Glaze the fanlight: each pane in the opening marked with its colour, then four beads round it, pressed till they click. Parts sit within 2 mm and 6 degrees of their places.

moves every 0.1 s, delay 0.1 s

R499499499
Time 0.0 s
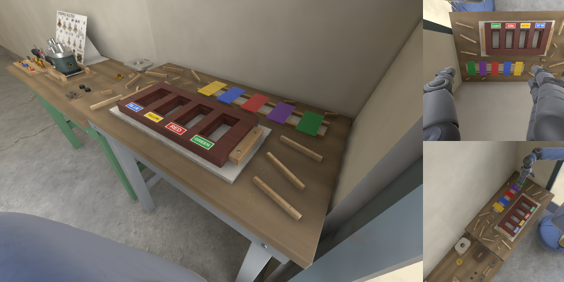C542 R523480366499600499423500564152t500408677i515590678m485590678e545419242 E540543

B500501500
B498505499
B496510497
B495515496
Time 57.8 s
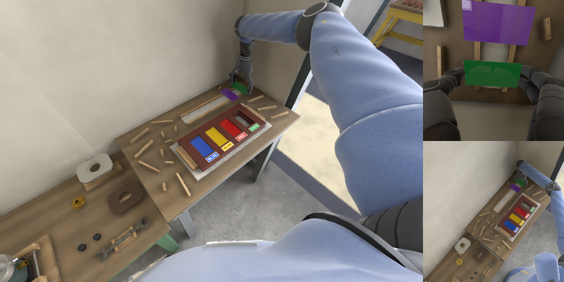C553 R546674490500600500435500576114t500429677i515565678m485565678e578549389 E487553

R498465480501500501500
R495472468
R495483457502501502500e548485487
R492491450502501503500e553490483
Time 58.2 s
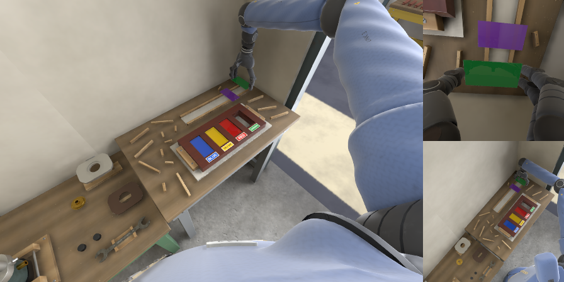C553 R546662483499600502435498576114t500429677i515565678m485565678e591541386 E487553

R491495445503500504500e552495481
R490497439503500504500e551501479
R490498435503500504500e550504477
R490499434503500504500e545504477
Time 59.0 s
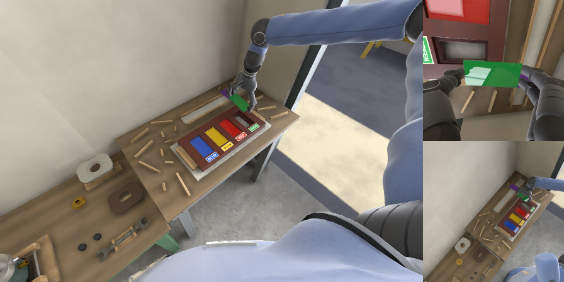C552 R538659435490599514436483575114t500429677i515565678m485565678e633537368 E487553

R496509480499500501500
R498511490
R500509496
hold
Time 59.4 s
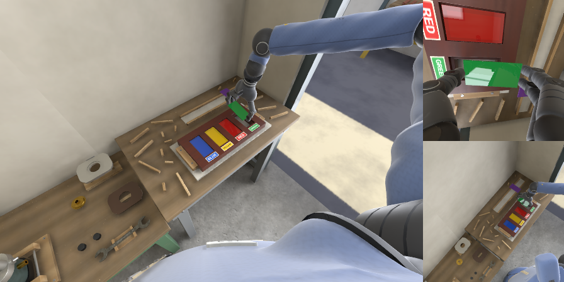C552 R537663426489598514437482575114t500429677i515565678m485565678e636540366 E487553

hold
hold
R499501500497499503500
R499505501494499505500
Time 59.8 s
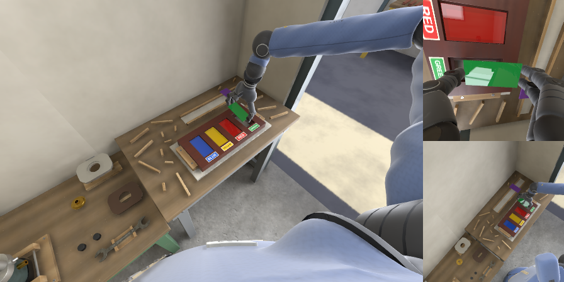C552 R537664425488598514437482575114t500429677i515565678m485565678e637540366 E487553

R500507501494499505500
R499506500496499505500
R500504500498499503500
R501502499
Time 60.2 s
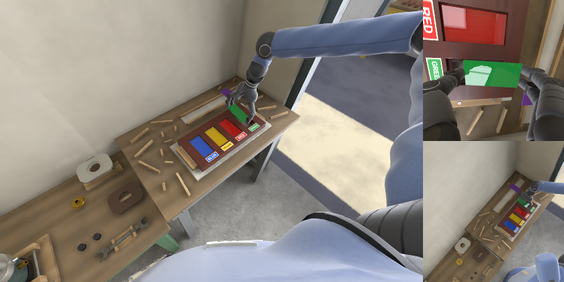C552 R537667426481598506437484576114t500429677i515565678m485565678e638544365 E487553

R499501499502501497500
R498503498505502494500e489498507
R497503498506501494500
R498502497505501495500
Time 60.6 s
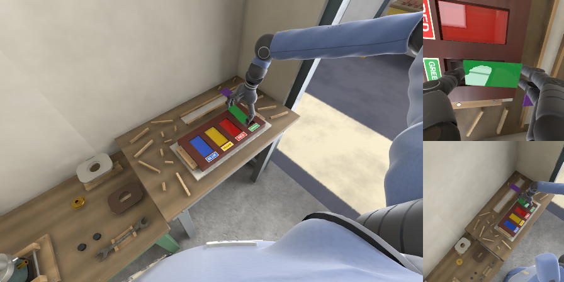C552 R537669426485598508437484576114t500429677i515565678m485565678e636543366 E487553

R499499498503501496500
hold
hold
hold
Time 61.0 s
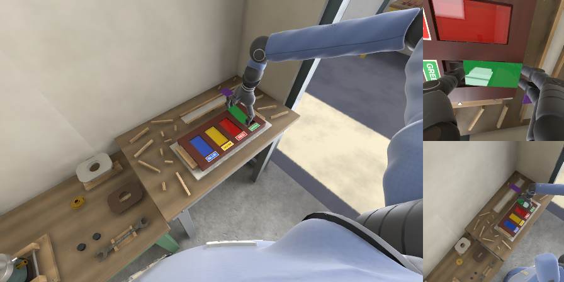C552 R537669426490599513437484576114t500429677i515565678m485565678e634542368 E487553

hold
hold
R499499500
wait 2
R499498499
hold
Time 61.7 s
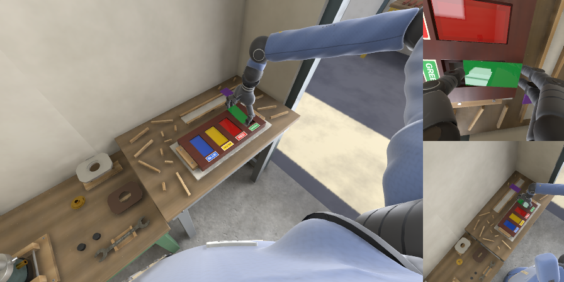C552 R537669426490599513437484576114t500429677i515565678m485565678e634542368 E487553

Rt500506500i500496500m500496500
Rt500502500i500498500m500498500
Rt500499500i500501500m500501500
Rt500498500i500502500m500502500
Rt500497500i500504500m500504500
Rt500496500i500505500m500505500
Rt500498500i500505500m500505500
Rt500501500
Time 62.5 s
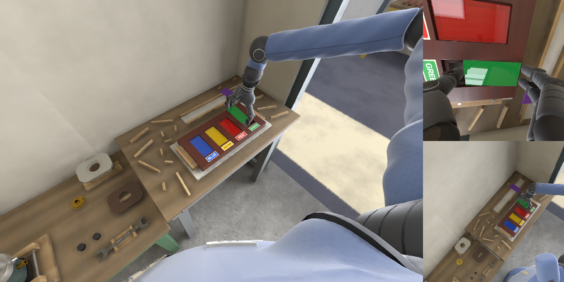C552 R537669426490599513437484576123t500424677i515570678m485570678e634542368 E487553

Ri500502500
Rt500501500
R499498499499500500500
R498495500495500497500
R498492501491500493500
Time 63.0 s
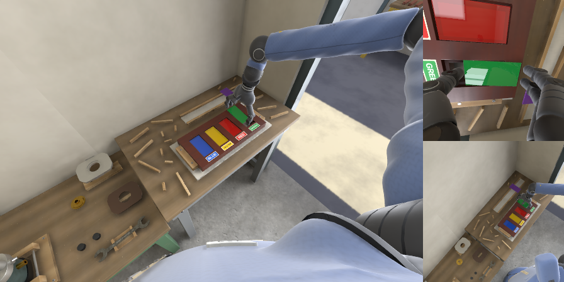C552 R537669426490599511437485576124t500426677i515572678m485572678e634542368 E487553

R499491500490500491500
R501491496490500491500
R507494490493500494500
R511497485e504496498
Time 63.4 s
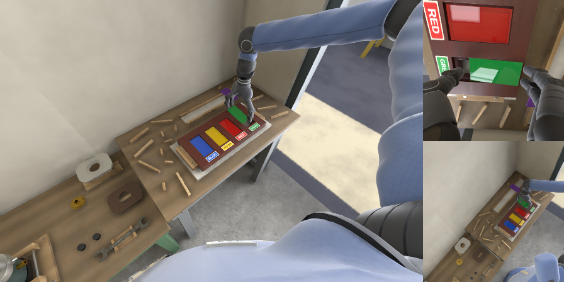C553 R538666425502600497436503577124t500426677i515572678m485572678e623539374 E487553

R514498483
R512498483
R509499486
R507499490
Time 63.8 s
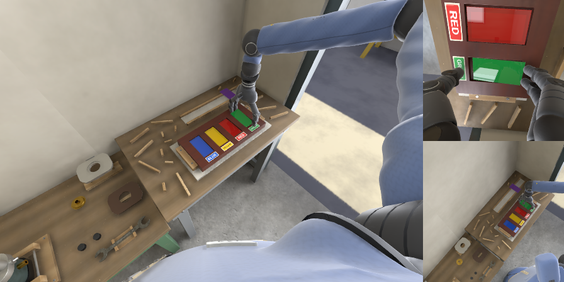C552 R543667418502600496436504577125t500426677i515573678m485573678e628538371 E487553

R504498493
R503498494
R502498496
hold
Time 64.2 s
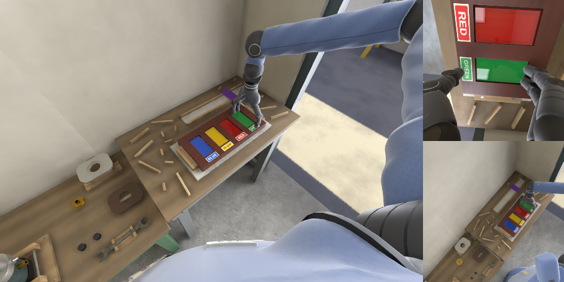C552 R546667416503600496436505577125t500426677i515573678m485573678e630538370 E487553

hold
hold
R496493497t500509500i500491500m500492500
R492487494t500513500i500488500m500488500
R481485487500497500500i500488500m500488500
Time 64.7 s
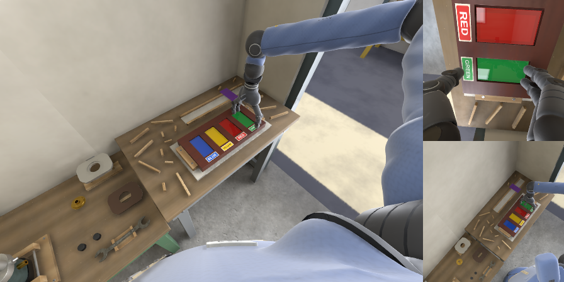C552 R545666416503600496436505577122t500427677i515571678m485571678e630538370 E487553

R469487479500493500500t500507500i500488500m500488500e483492509
R462491475500486499500i500488500m500488500
R460495474499479499500t500504500i500488500m500488500
R459498474499472499500t500506500i500488500m500488500
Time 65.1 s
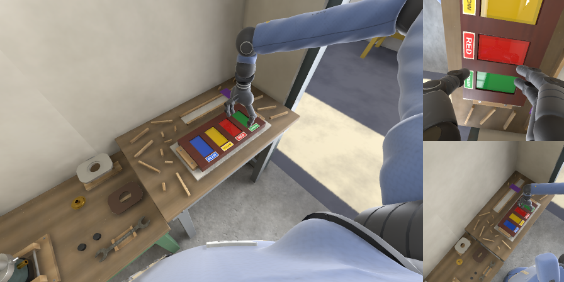C552 R534661408503600497428505569095t500439677i515556678m485556678e623534373 E487553

R460499473499467499500t500509500i500488500m500488500e465495516
R460499472499464499500t500509500i500488500m500488500e464493515
R460498473500464499500t500509500i500488500m500488500e462495514
R460499473500464499500t500512500i500488500m500488500e461495513
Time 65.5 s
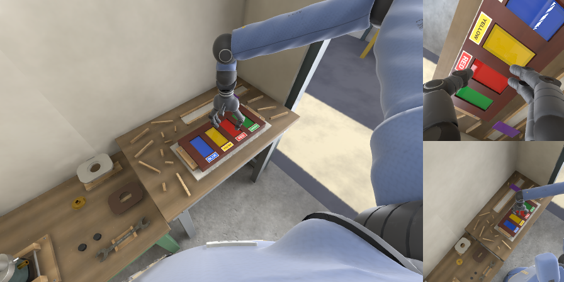C552 R517661397506600498404507528072t500447677i515542678m485542678e608532380 E487553

R460498474500464499500t500512500i500488500m500488500e460494512
R460499473500464499500t500512500i500488500m500488500e459497511
R459499473500464499500t500512500i500490500m500489500e458497510
R459499473500464499500t500512500i500495500m500495500e457495508
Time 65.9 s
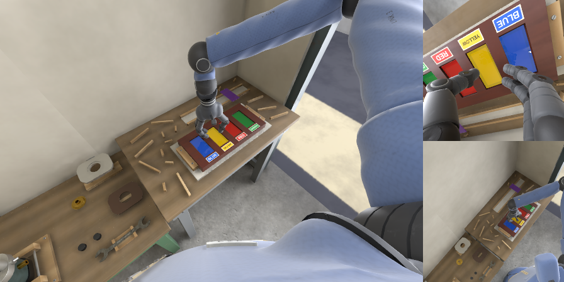C552 R500661386508600502404509474045t500461677i515528678m485528678e590529386 E487553

R460499473500464499500t500513500i500496500m500496500e458495506
R461499473501464499500t500501500e460496505
R461498473501464500500t500503499i500495499m500495499e460496503
R460498473501464500500t500501500i500499500m500499500e461498502
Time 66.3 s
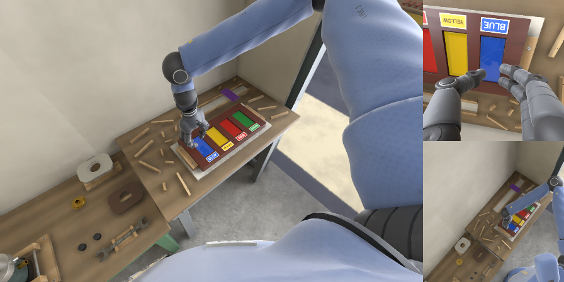C552 R483661375507599507432511427025t500474677i515521678m485521678e570526389 E487553

R460499473501465500500t500506499i500498499m500498499e460498500
R460499473501469500500t500502500i500501500m500501500e460498499
R461500474501474500500i500499500m500500499e460501498
R465505477500483500500t500503499i500498500m500498500e464506498
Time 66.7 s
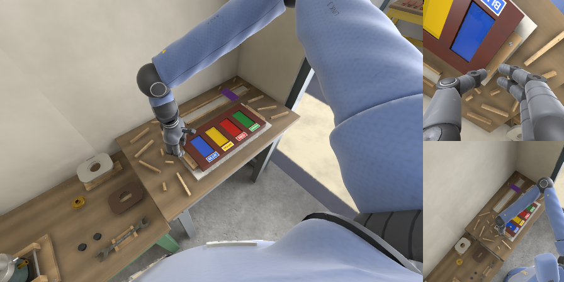C552 R466661363503599512477512403020t500476676i515519677m485519677e551524389 E487553

R470509481500490500500t500501500i500501500m500500501
R481511489t500503499i500499499m500498500
R492510495500499501500t500501501i500502501m500502501
R498506498i500502501m500502500
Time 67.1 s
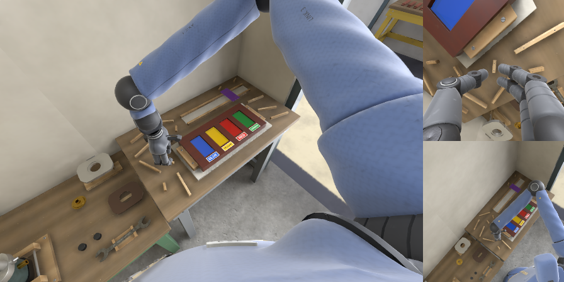C552 R454665356501599512495512401019t500478676i515519677m485519678e537527388 E487553

Rt500500501
hold
hold
R499505501
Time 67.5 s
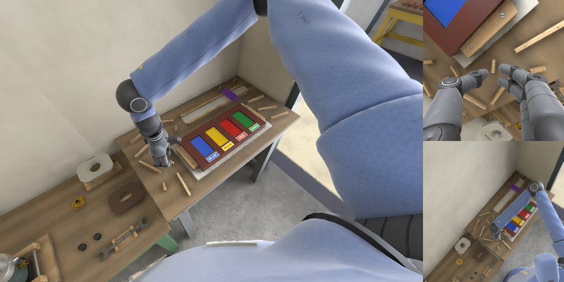C552 R453666356501599512495512401020t500478677i515520678m485520678e536529388 E487553

R499512504
R500518504
R500521502500499500500
R500520501
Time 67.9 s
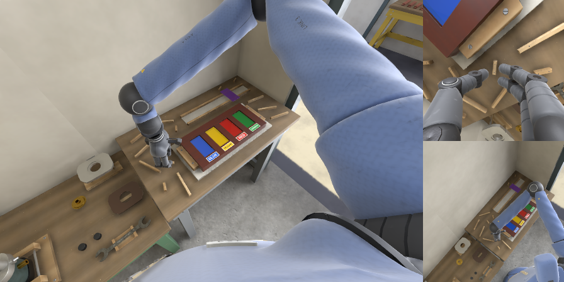C552 R453671357501599512495512401020t500478677i515520678m485521678e536532388 E487553

R499515500
R499510499e497507500
R499505499
hold
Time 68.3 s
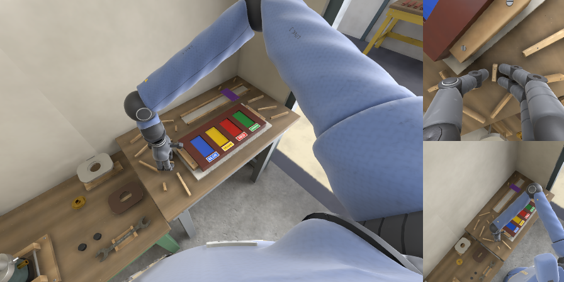C552 R453679358501599512496512401020t500478677i515520678m485520678e535538389 E487553

hold
hold
Rt500505500i500496501m500496501
hold
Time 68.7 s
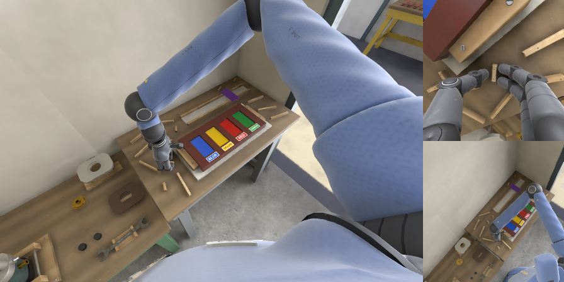C552 R453679358501599512496512401019t500478677i515520678m485520678e535538389 E487553

Rt500505500i500496500
Rt500505500i500495500m500495500
Rt500505500i500495500m500495500
Rt500505500m500495500
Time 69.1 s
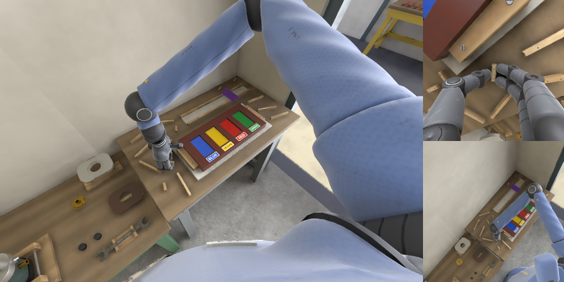C552 R453679358500599512496512401007t500485677i515514678m485514678e535538389 E487553

Rt500503498i500499499m500499499
Rt500506497i500497498m500496498
Rt500509495i500494497m500494497
Rt500510496
R500496499i500493498m500493498
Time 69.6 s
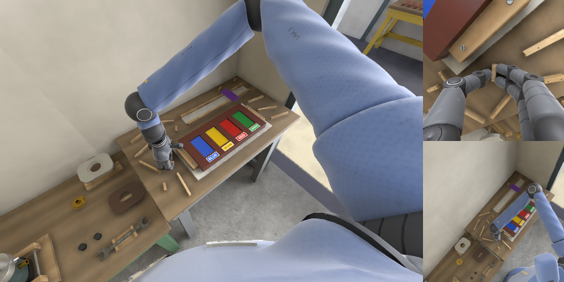C552 R453679358500599512496512401006t500486676i515514677m485514678e535538389 E487553

R500490498
R499479497
R500467497500499500500
R506463502500493500500
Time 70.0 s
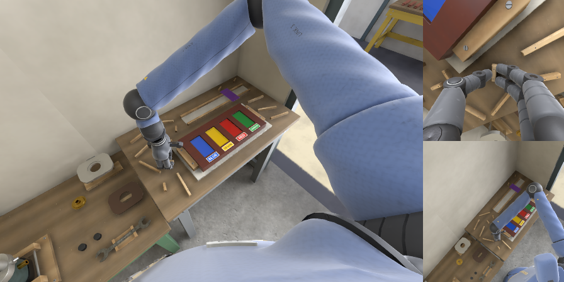C552 R453675357500599512496512401005t500486676i515514678m485514678e536535388 E487553

R515467513500486500500
R526477524500479499500e543476500
R536486535500472499500e558481500
R541493540500469500500e565489498
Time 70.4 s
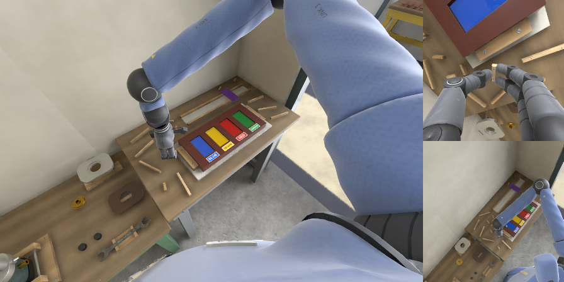C552 R459662363498599512516512402005t500486676i515514678m485514678e548523389 E487553

R541497541499469500500e565493496
R537499537500473500500
R528502528500482500500
R518505518500490499500
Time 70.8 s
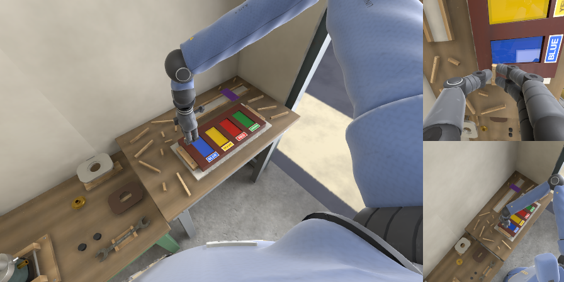C552 R476660381493599509556512418005t500486676i515514678m485514678e574519387 E487553

R507508508
R501508502501499500500
hold
R500500498
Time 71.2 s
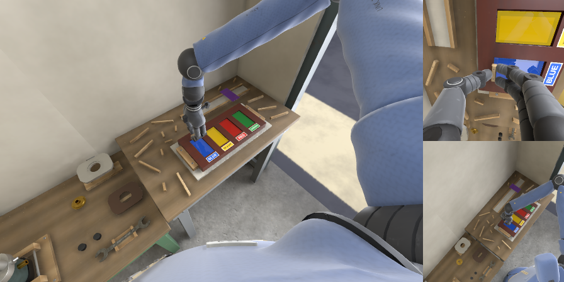C552 R481664386493599509564511424005t500486676i515514678m485514678e580521386 E487553

R500499498
hold
R499500498500500499500
R499502497501500498500
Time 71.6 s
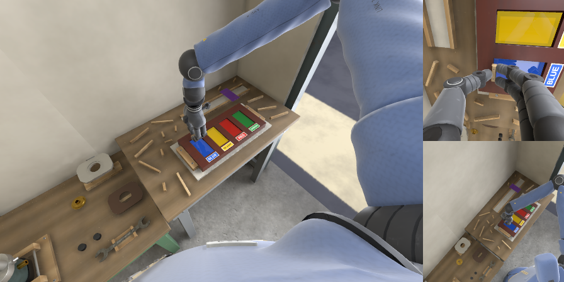C552 R481664386492599509563512424005t500486676i515514678m485514678e580521386 E487553

R499503497
R499504497
R500504498500501499500
R500504499
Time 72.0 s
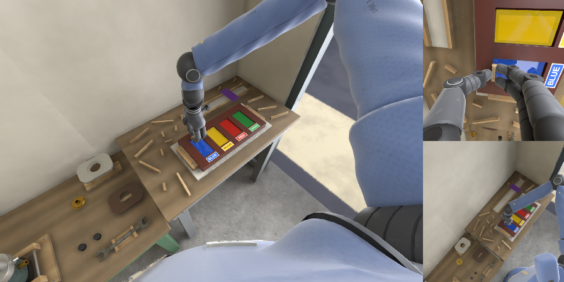C552 R481666385494599510564511424005t500486676i515514678m485514678e578522387 E487553

R499504499
R499504499
R499502499
hold
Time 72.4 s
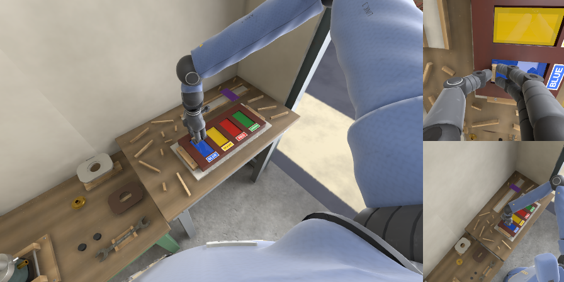C552 R481668385495599510563511423005t500486676i515514678m485514678e577524387 E487553

hold
hold
R499500499
hold
hold
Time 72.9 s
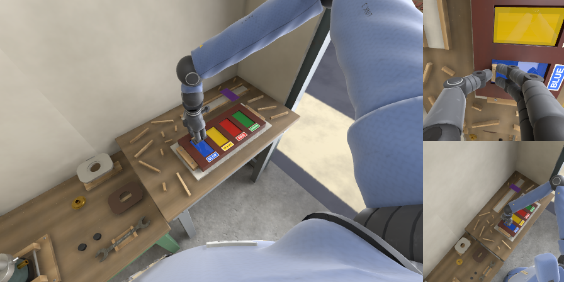C552 R481668385495599510563511423005t500486676i515514678m485514678e577524387 E487553

R499499499
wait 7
Rt500506498i500494498m500494498
Rt500502499i500498499m500498499
Rt500499500i500501500m500501500
Rt500498500i500502500m500502500
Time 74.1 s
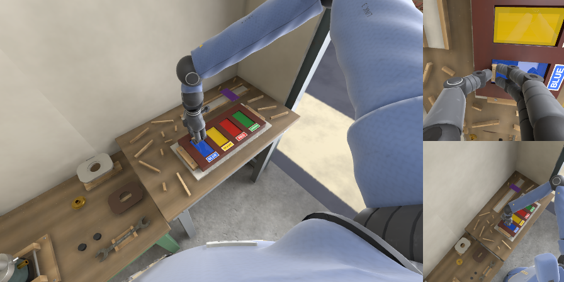C552 R481668385495599510563511423006t500486676i515514678m485514678e577524387 E487553

Rt500497500i500503500m500503500
hold
Ri500501500
hold
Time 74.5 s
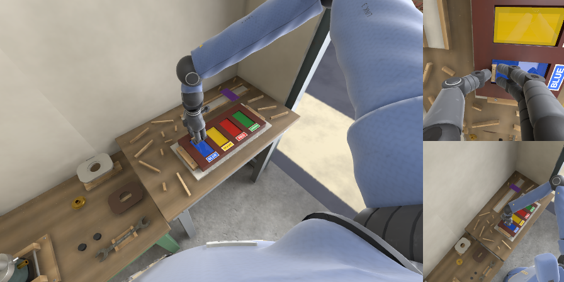C552 R481668385495599510563511423011t500483676i515517678m485517678e577524387 E487553

Rt500499500
R499497499497500498500
R499496499495499497500
R499495500494499497500t500499500
R500496500494500497500
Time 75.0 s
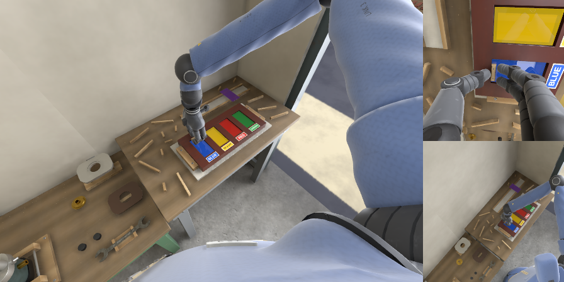C552 R481668385497600506564506423013t500482676i515517678m485517678e575524388 E487553

R499497499
R499498499499500499500i500501500
hold
hold
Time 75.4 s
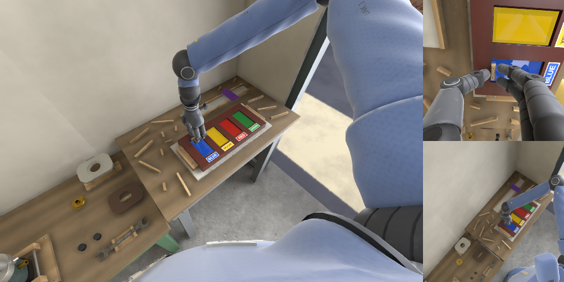C552 R481667385500600500564500423013t500481676i515517678m485517678e574523388 E487553

Rt500504500i500496500m500496500
Rt500505500m500495500
Ri500495500m500495500
Rt500505500i500495500m500495500
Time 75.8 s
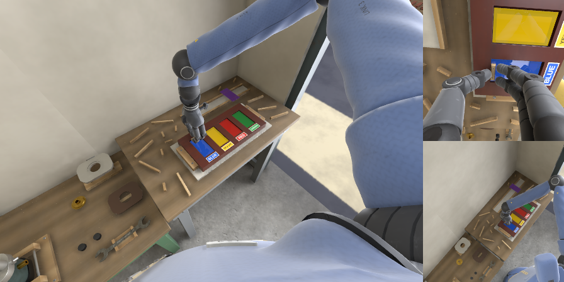C552 R482667386500600500564500423006t500486676i515514678m485513678e574523388 E487553

Rt500505500i500495500m500495500
Ri500495500m500495500
Rt500501500i500499500m500499500
R500500499t500505497i500497498m500497498
R500502499t500507497i500495498m500495498
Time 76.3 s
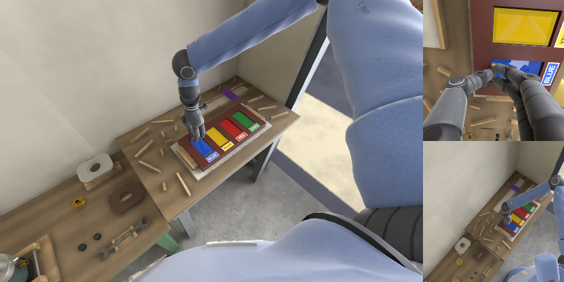C552 R482667386500600500564500423000t500488677i515510679m485510679e574523388 E487553

R500505499
R500508499i500496499
R500508498
hold
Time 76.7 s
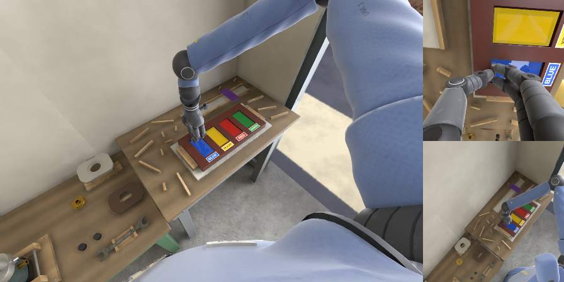C552 R481667386500600500564500423000t500489676i515510678m485509678e574524388 E487553

hold
R500501498t500503499i500498499m500498499
R499494495t500499500i500499500m500499500
R493487485500503500500t500498500i500502500m500502500
R486482474500508500500t500497500i500504500m500504500
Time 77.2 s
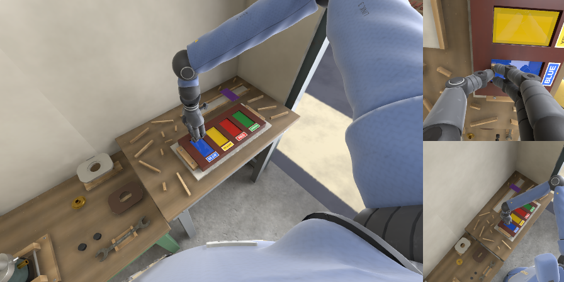C552 R481667385500600500564500423000t500489676i515509677m485509678e574524388 E487553

R481485466501520500500t500491500i500510500m500510500e487505502
R479492463502531500500t500491500i500510500m500510500e484512504
R480497463502536501500
R481499466502536501500
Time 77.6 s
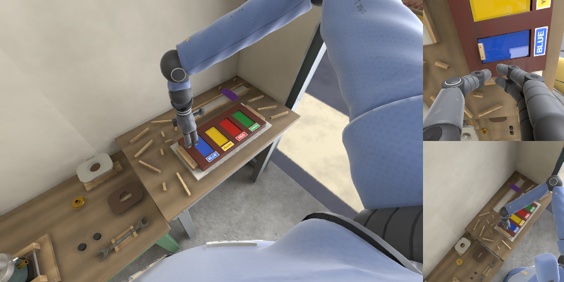C552 R475661373500600502540502408012t500482676i515517677m485516678e569524388 E487553

R483500468502536500500
R483499468502537499500e467508502
R482499468502537499500e465507501
R481499468502536500500e466508500
